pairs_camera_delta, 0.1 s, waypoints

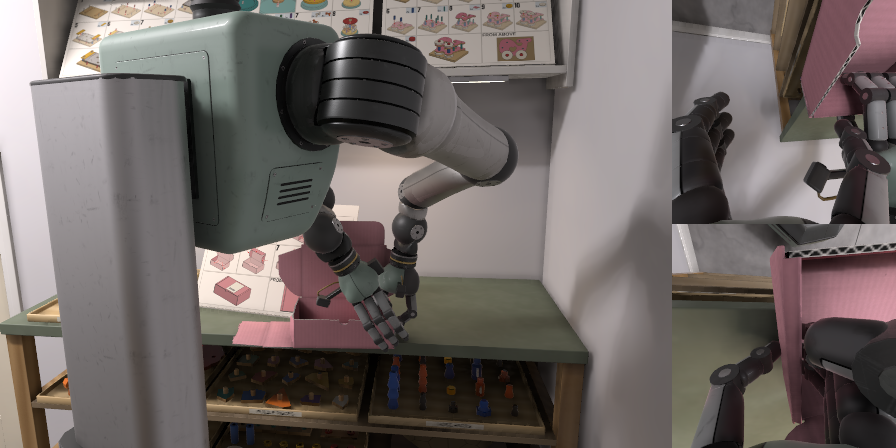R 123 230 1230, -15 95 26, -99 -15 -3, 3, tips 0 -10 143, 23 11 143, 0 11 146, -23 11 145. L 108 196 1100, 57 76 30, 0 -37 93, 116, tips 0 67 145, 23 -66 147, 0 -66 147, -23 -66 147. Base. Camera 508, -2 -98 -21

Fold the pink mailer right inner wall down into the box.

R: position x=+0 y=+0 z=+0 rotation rx=+0.0 ry=+0.2 rz=+0.2 grip=-3 thumb thumb_x=+0 thumb_y=+16 thumb_z=-7 index index_x=+0 index_y=-14 index_z=-8 middle middle_x=+0 middle_y=-12 middle_z=-5 ring ring_x=+0 ring_y=-15 ring_z=-7 | L: position x=+1 y=+2 z=+0 rotation rx=-0.1 ry=+0.1 rz=-0.2 grip=+1 thumb thumb_x=+0 thumb_y=+0 thumb_z=+0 index index_x=+0 index_y=-1 index_z=+0 middle middle_x=+0 middle_y=-1 middle_z=+0 ring ring_x=+0 ring_y=-1 ring_z=+0 | base forward=+0 left=+0 turn_left=+0.0
